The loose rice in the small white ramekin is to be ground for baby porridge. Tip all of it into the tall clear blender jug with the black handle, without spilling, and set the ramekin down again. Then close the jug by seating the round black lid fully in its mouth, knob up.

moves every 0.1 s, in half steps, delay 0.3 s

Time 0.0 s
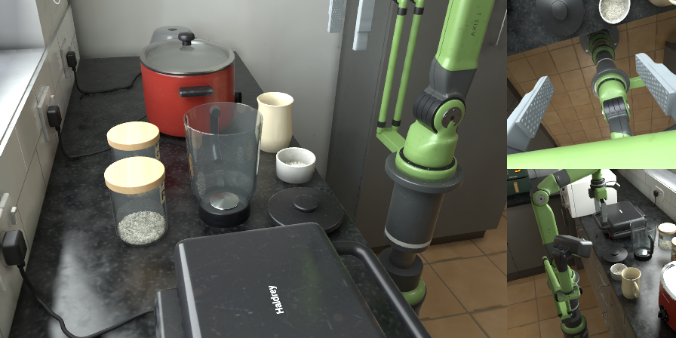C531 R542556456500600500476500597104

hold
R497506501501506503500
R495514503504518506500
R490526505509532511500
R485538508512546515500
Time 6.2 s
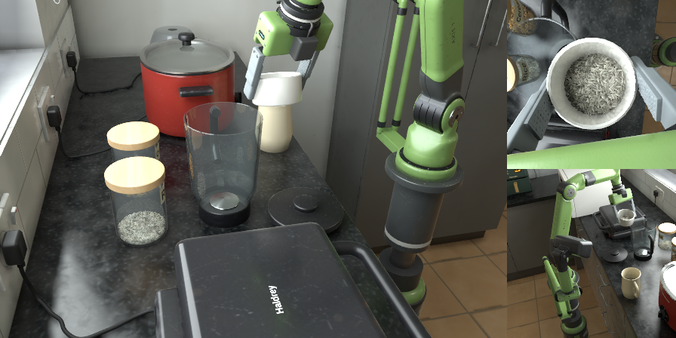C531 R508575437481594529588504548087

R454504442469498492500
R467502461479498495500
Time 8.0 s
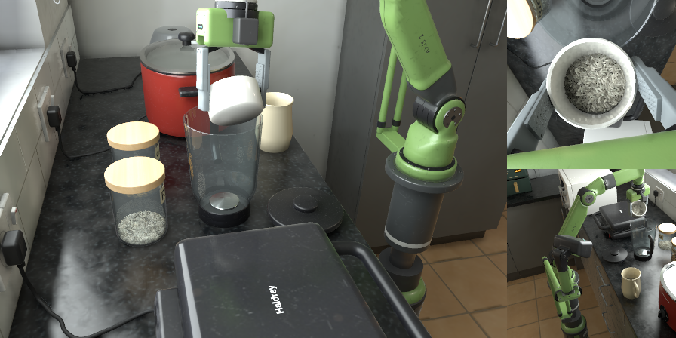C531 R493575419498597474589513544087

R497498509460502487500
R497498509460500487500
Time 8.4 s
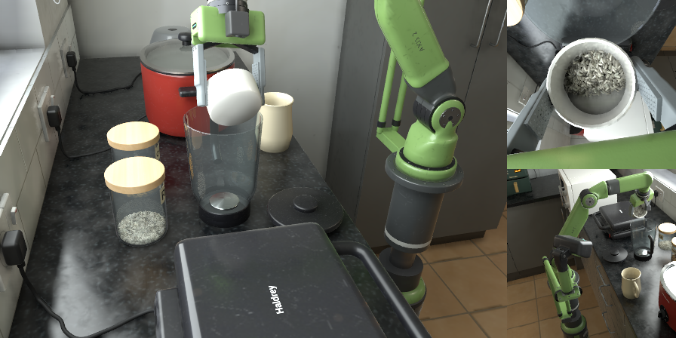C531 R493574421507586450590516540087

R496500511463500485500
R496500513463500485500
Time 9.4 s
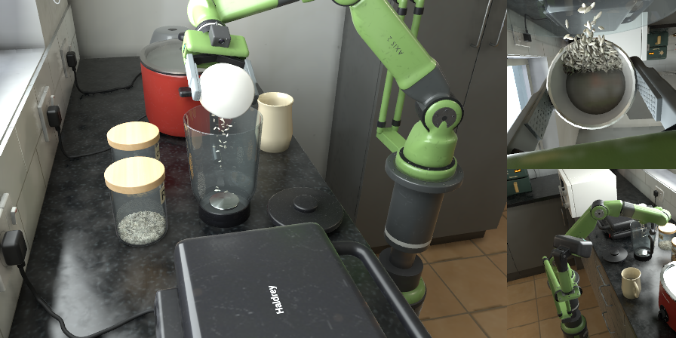C531 R490573427522533408595517528087

R495488515468498489500
R496488511474498489500
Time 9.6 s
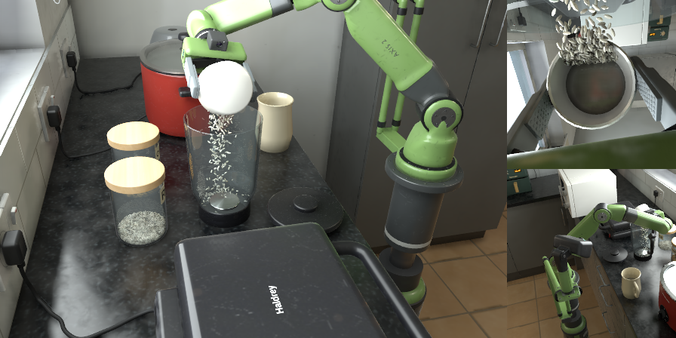C531 R490573428522522405595516526086

R497492508485500493500
R499496504494500498500
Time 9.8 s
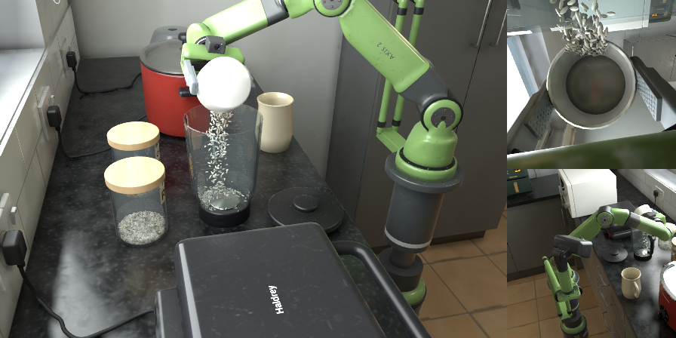C531 R489571430523506403596515524086

hold
hold
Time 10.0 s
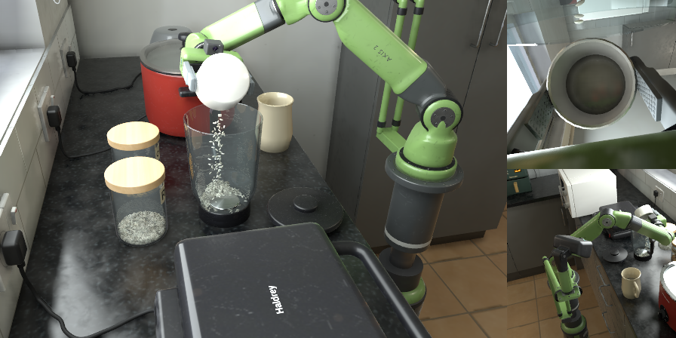C531 R489570432524497403596514523086

hold
hold
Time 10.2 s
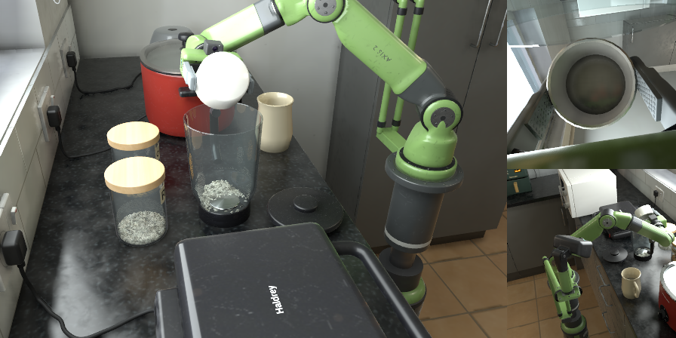C531 R489570432524496403596514523086

hold
hold
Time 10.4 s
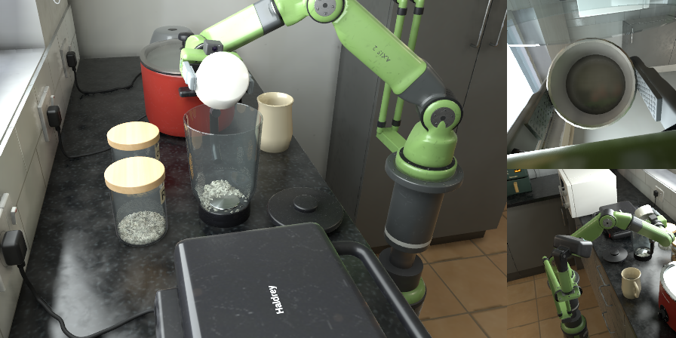C531 R489570432524496403596514523086

hold
hold
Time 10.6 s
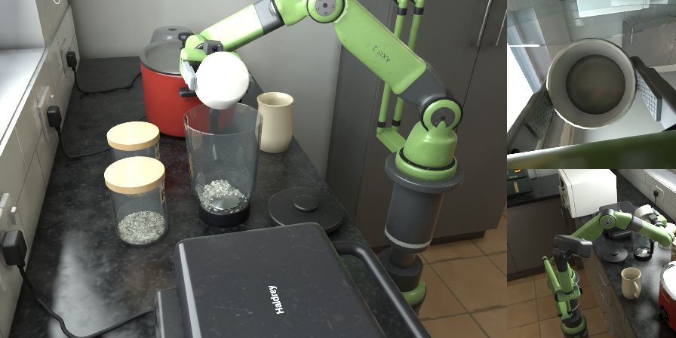C531 R489570432524496403596514523086

hold
hold
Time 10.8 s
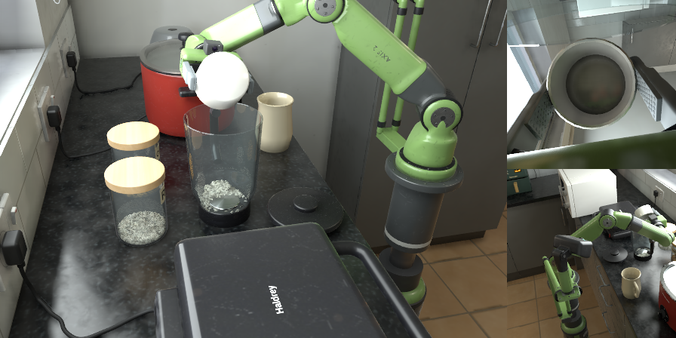C531 R489570432524496403596514523086

R517498512510502501500
R535498527525504502500
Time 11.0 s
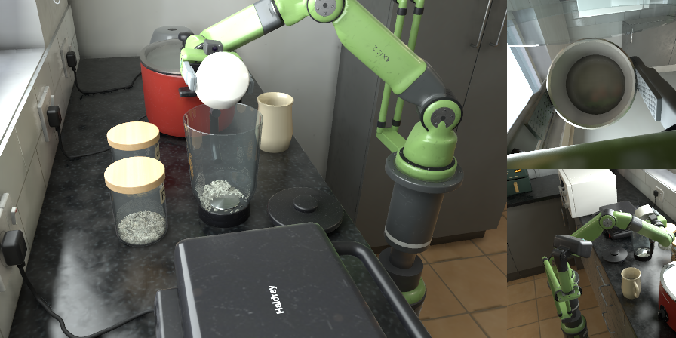C531 R489570432524496403596514523086

R557498543541506503500
R575500553553506505500
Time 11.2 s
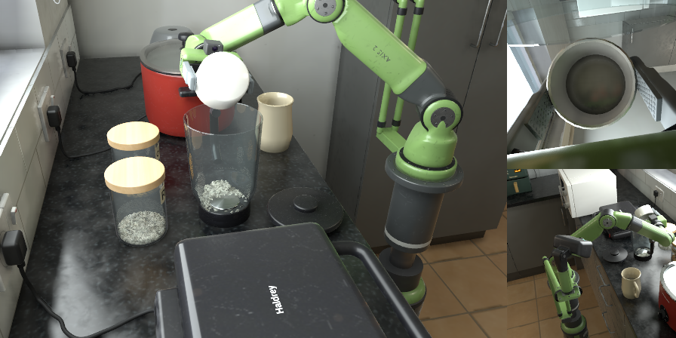C531 R489570432524496403596514523086

R583506554559506505500
R585516548559506505500
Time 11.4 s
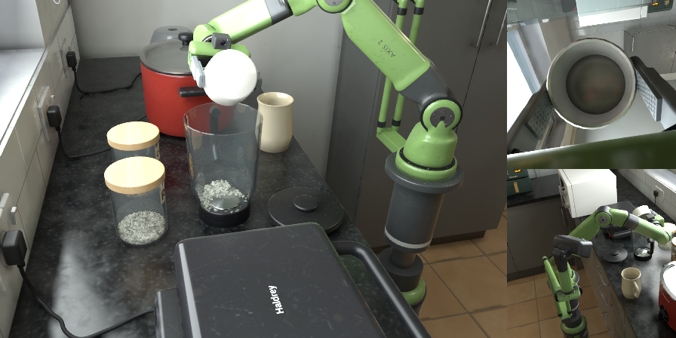C531 R493570435522507403597512523086

R581532536559504505500
R576546526561504506500
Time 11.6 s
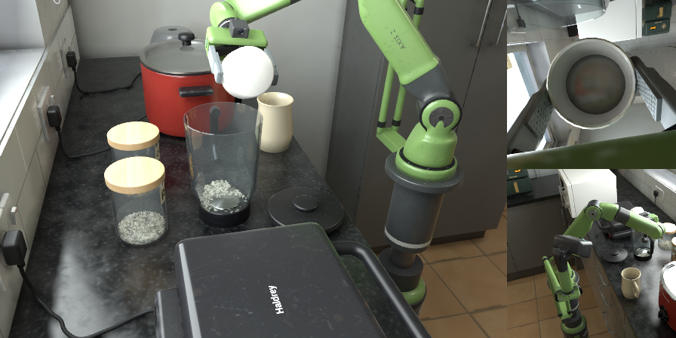C531 R501570441519526405597510522086

R566564518562506504500
R557576517561506506500
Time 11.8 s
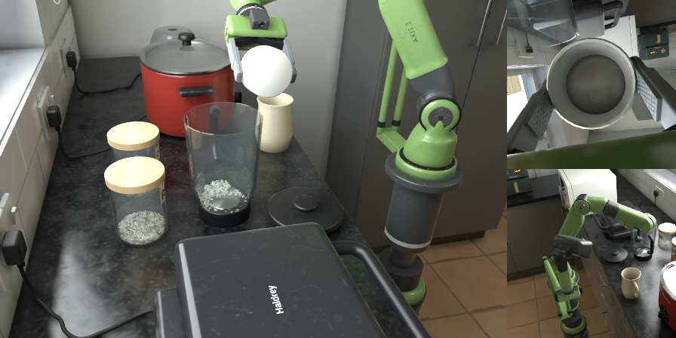C531 R509572445516545412597507522086

R547590518561506506500
R538600524561506506500
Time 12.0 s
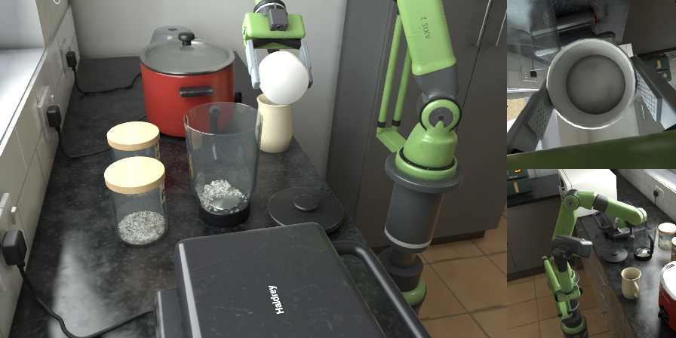C531 R516577447514563423598505521086

R525606532559508505500
R516608539559508505500
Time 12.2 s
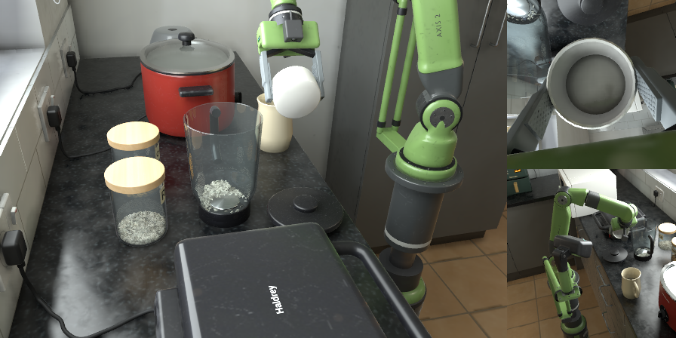C531 R522585449510578438598502520086

R509608549561506506500
R502602556561506506500
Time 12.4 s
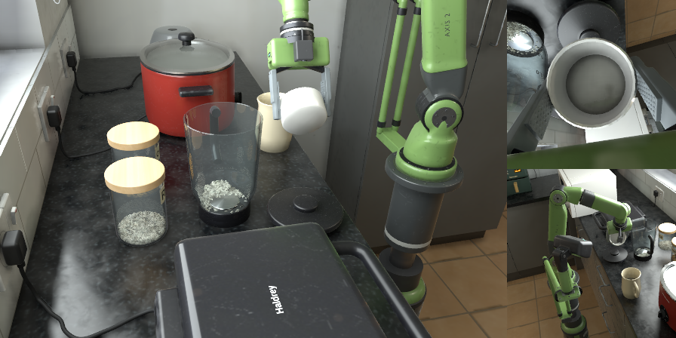C531 R525593451508587451598501518086

R498588556559506507500
R494576555557508507500
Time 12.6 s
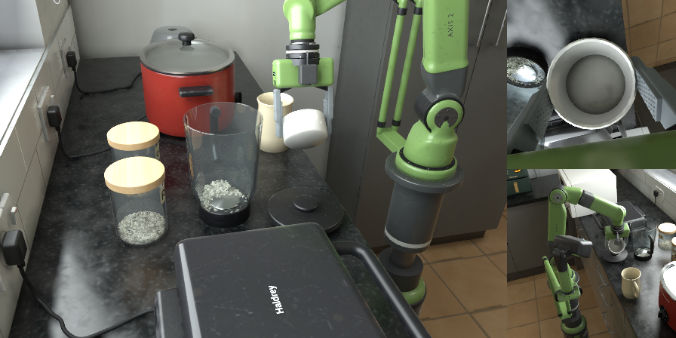C531 R527607456505597475599499515086

R493562551557508507500
R495552547557508507500
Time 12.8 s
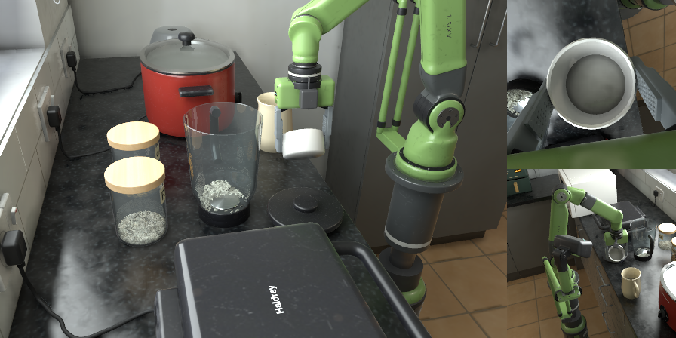C531 R527617462503600496599498513086

R495540540557506507500
R495530532552506507500
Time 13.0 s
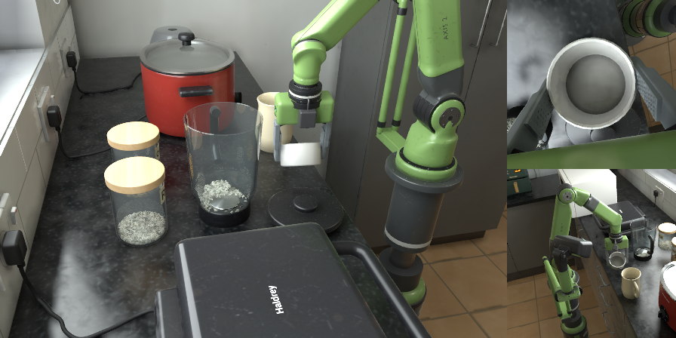C531 R527623466501599511599498511086

R497518522542506506500
R498508512528504505500
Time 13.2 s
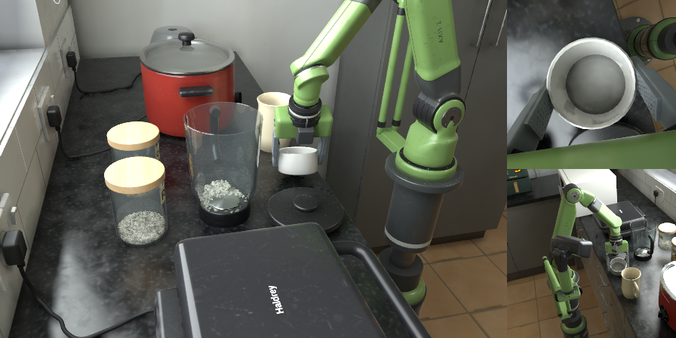C531 R526630471499594535600498507086

R498504506514502503500
R499502502504500499517
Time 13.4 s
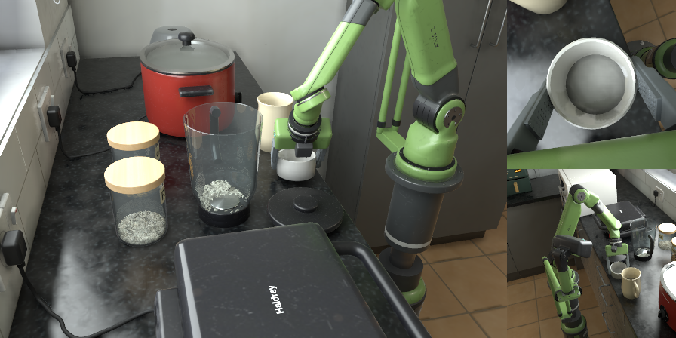C531 R526632474498586551600499505086

hold
R500500500
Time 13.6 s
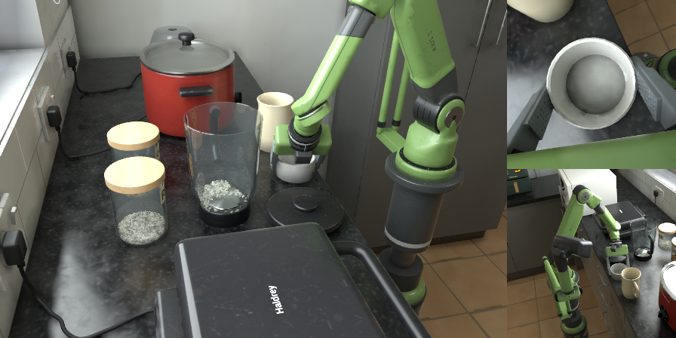C531 R526633475498582557600500504086

hold
hold
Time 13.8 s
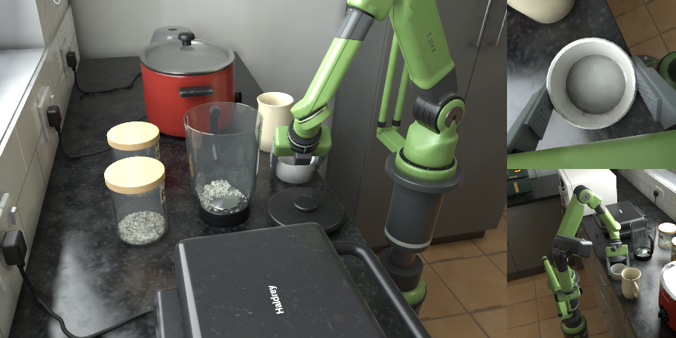C531 R526633475498581559600500504087

hold
hold
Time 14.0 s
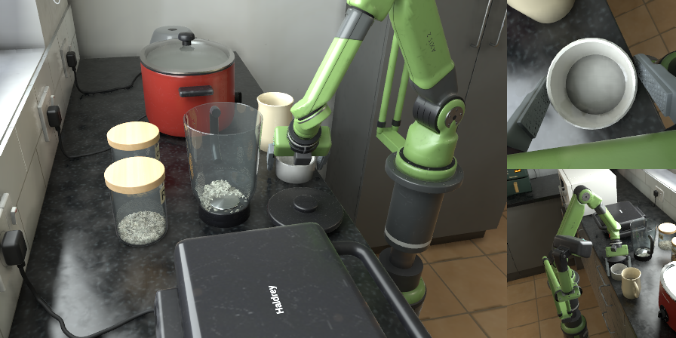C531 R526633475498581559600500504104

hold
R501482490
R501464479
R499456466490494499500
R500464458480490495500
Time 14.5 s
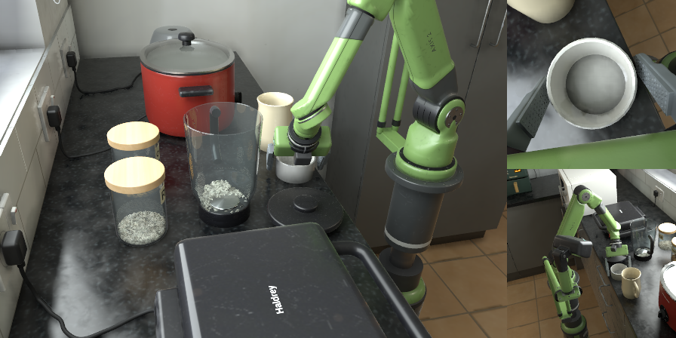C531 R526633475498581558600500504104

R500478443473484493500
R502492427467482493489
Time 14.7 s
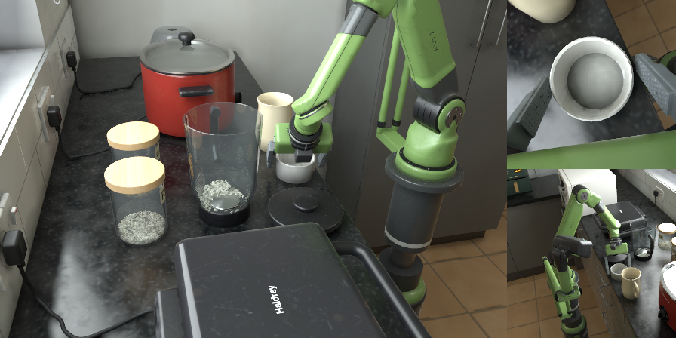C531 R526631474498581558600500504104

R504498408465480492500
R505496398465480492473
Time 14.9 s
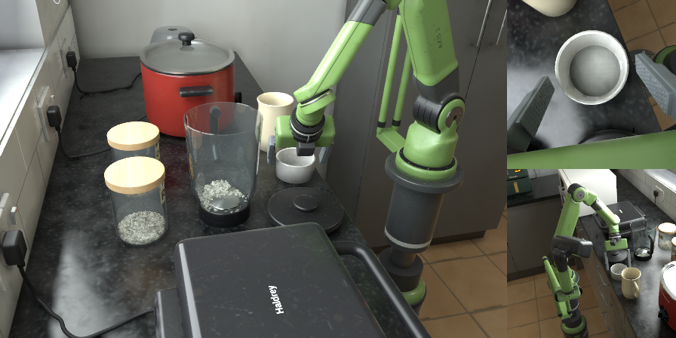C531 R526626469497585553600499508104

R507492393465478492500
R506490396463480492500
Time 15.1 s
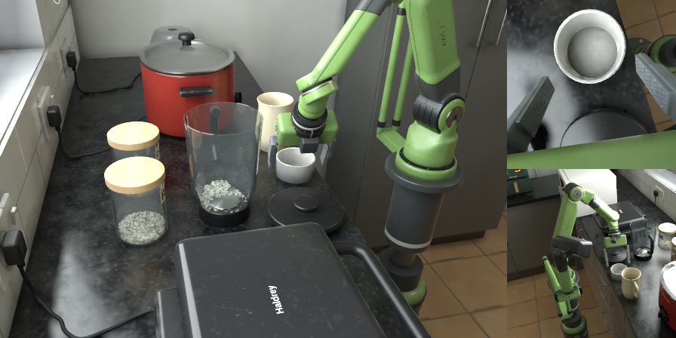C531 R526625462496590543599497514104

R505494415465480492500
R503500434467482493500
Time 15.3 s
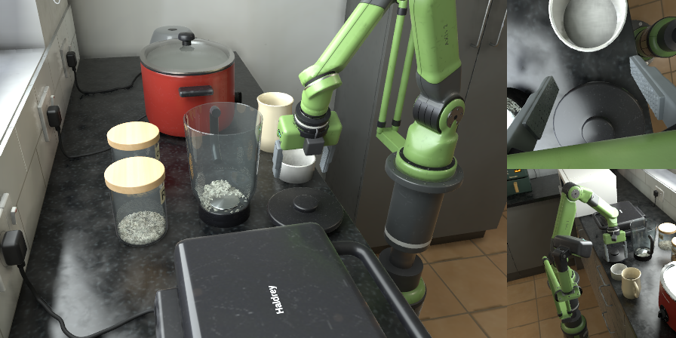C531 R526624452496595532598497522083

R501504460475486494500
R498506480482490496500
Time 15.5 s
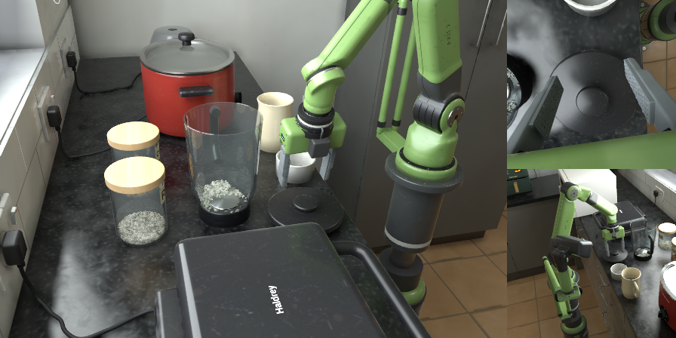C531 R527623442497598520596498529077

hold
hold
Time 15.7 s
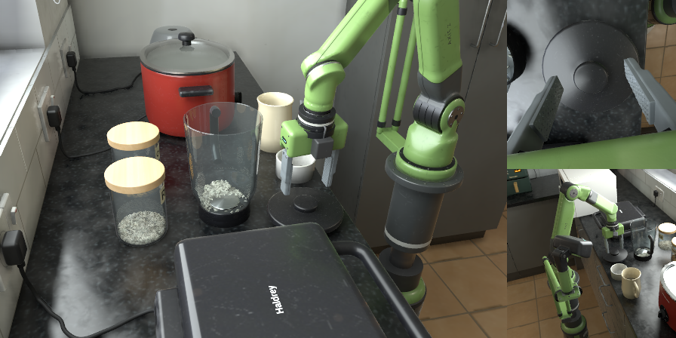C531 R528623435498600508593499536077

hold
hold
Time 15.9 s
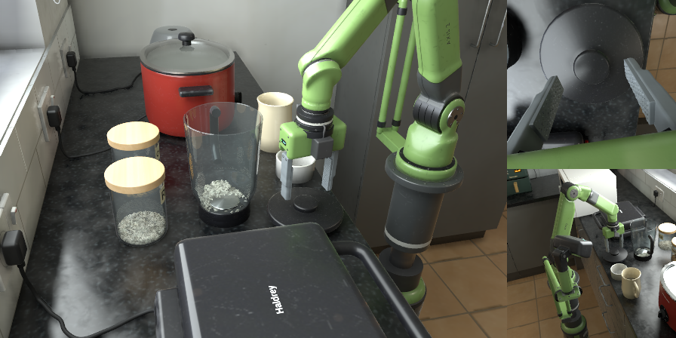C531 R527624432500600502592500539077

R502520501
R502540501
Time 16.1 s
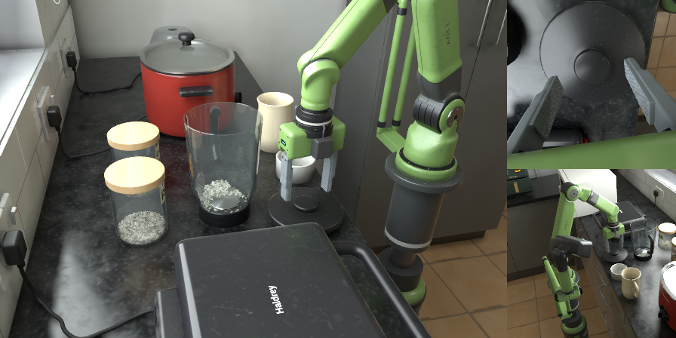C531 R527624432500600500592500540077

R502544501
R500532500498500499500
R500518500
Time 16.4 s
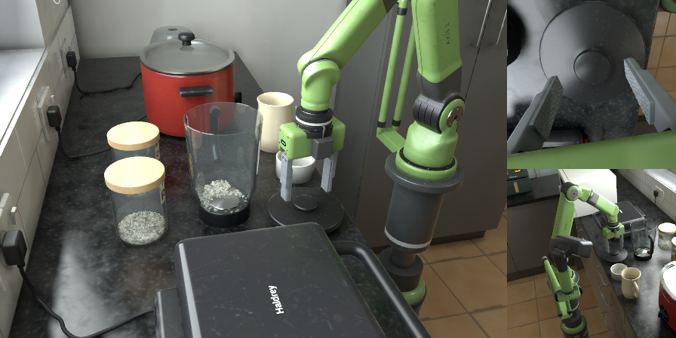C531 R527625432500600500592500540077

hold
hold
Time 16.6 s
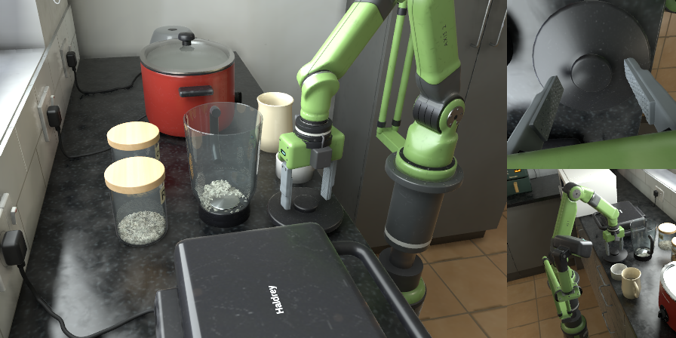C531 R528630432500600500592500540077

R500502500500500500490
R500502500500500500490
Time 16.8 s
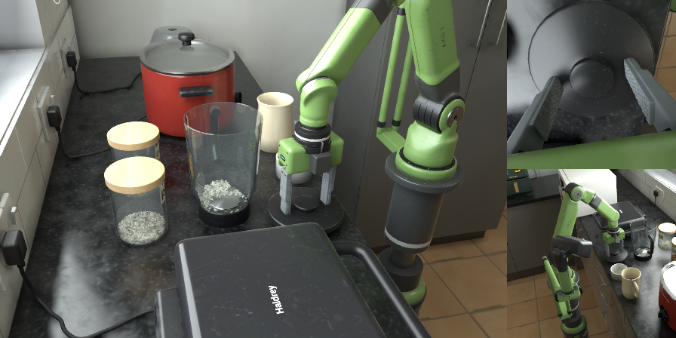C531 R528632432500600500592500540076

R500502500500500500490
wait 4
R500500500500500500460
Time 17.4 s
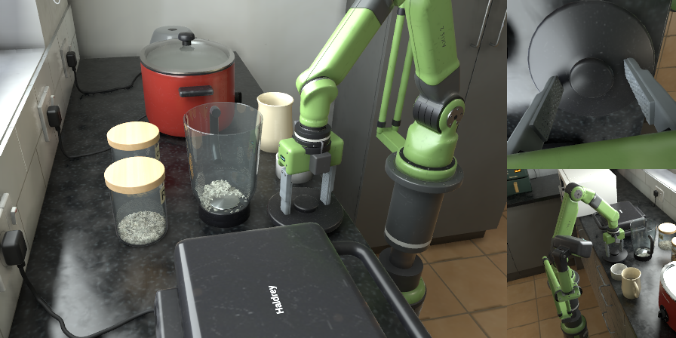C531 R528632432500600500592500540076

R500500500500500500460
R498500499500500500460
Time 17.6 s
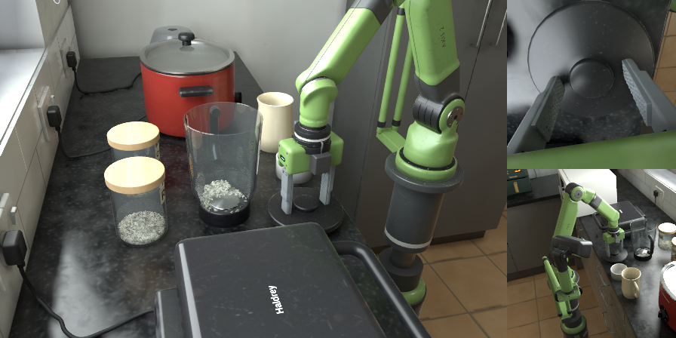C531 R528632432500600500592500540072

R500500500500500500490
R500500500500500500490
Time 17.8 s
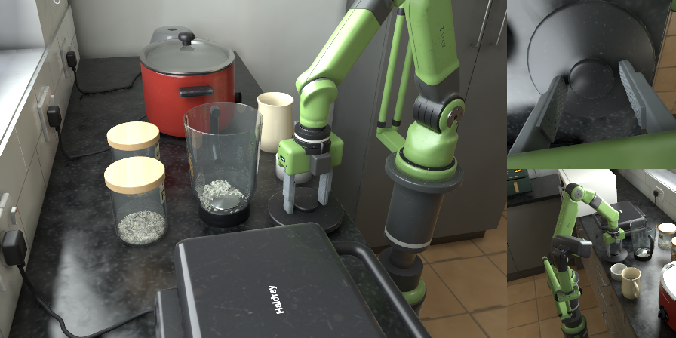C531 R528632432500600500592500540059

R500496500500500500490
R500480500
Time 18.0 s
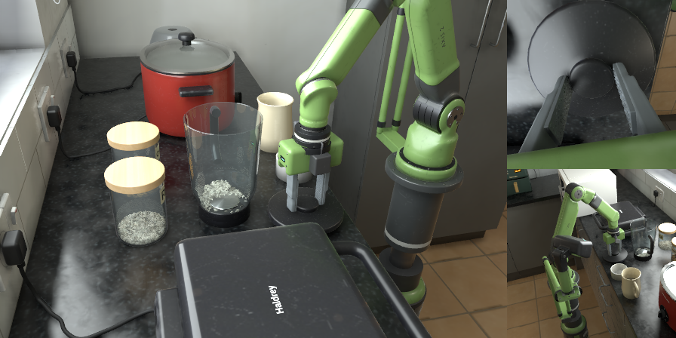C531 R528632432500600500592500540050

R500460500
R503430499
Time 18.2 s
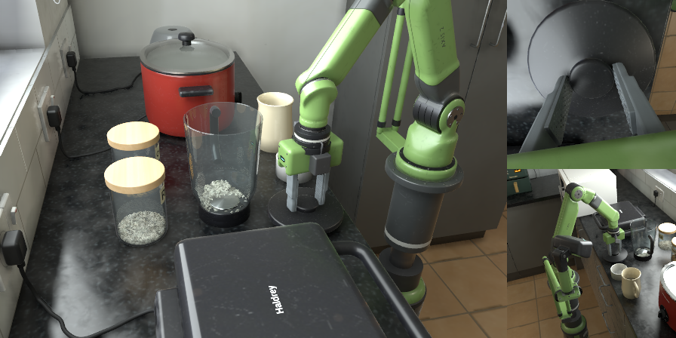C531 R528632432500600500592500540050

R503404497
R505390497
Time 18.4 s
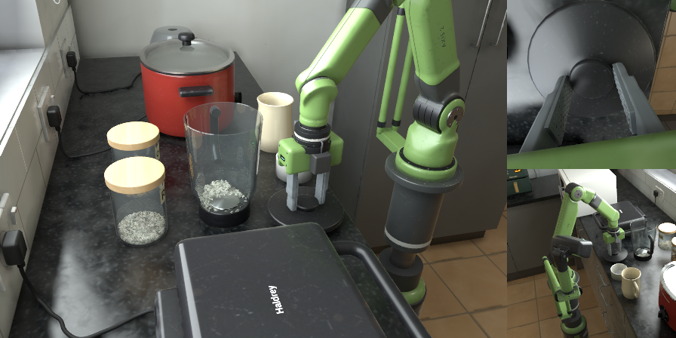C531 R528632432500600500592500540050

R507388498
R507388498
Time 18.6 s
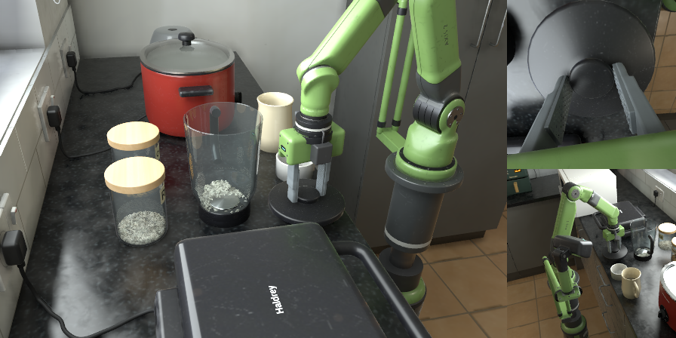C531 R528627432500600500592500540050

R505388497
R499390497
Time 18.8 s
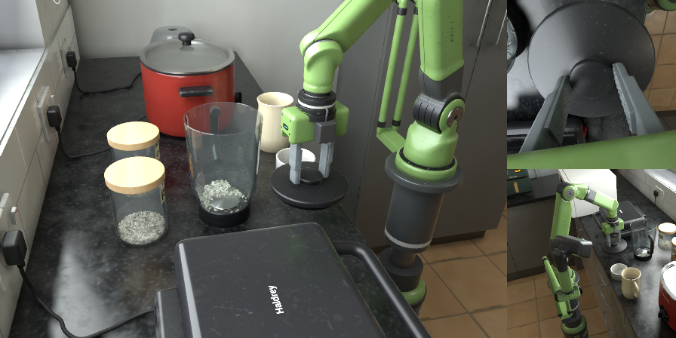C531 R528613432500600500592500540050

R487392500
R461406504
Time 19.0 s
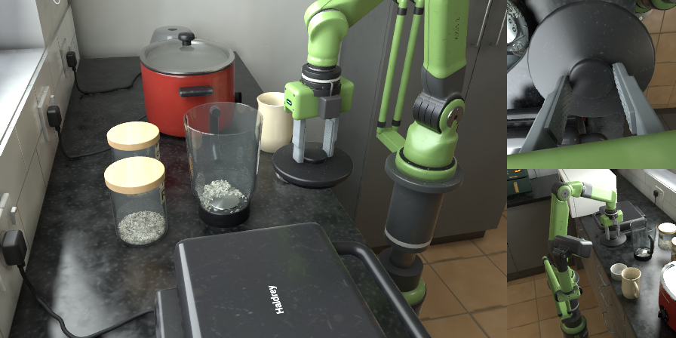C531 R529602432500600500592500540050

R434426507
R410458510
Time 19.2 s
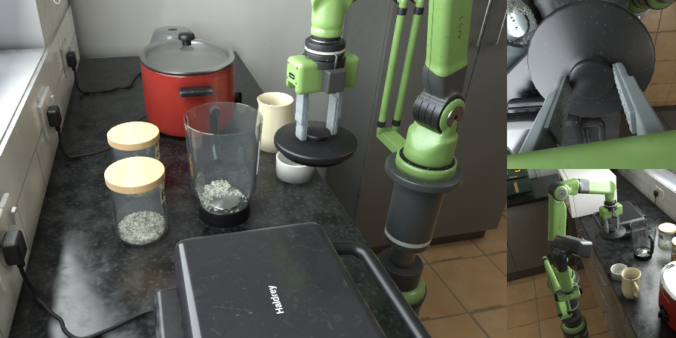C531 R529594432500600500592500540050

R395484511
R389502511
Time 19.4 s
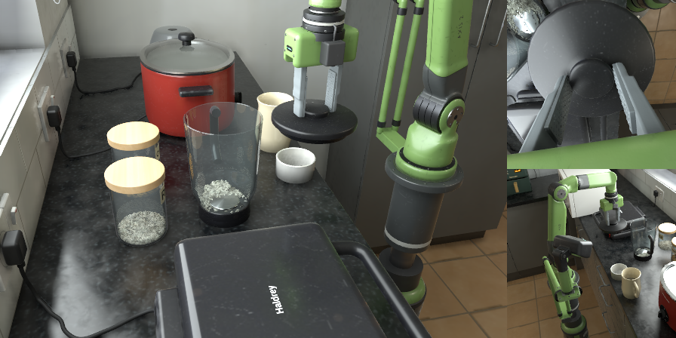C531 R526581432500600499592500540050

R389508511
R399510510
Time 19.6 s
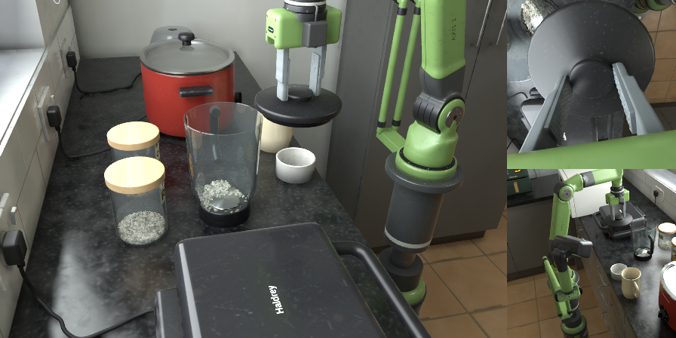C531 R518575432500600499592500540050

R415510509
R443506506
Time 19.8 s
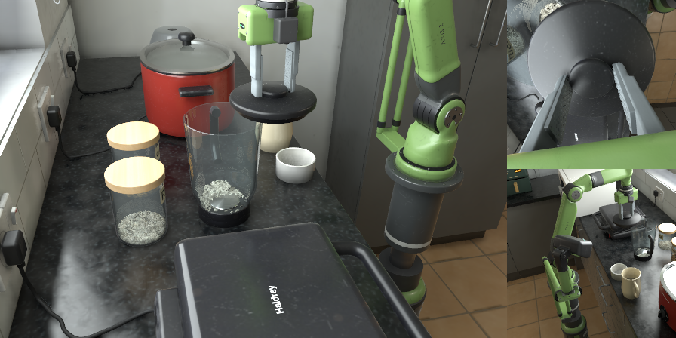C531 R507575434501600500592499540050

R465504503
hold
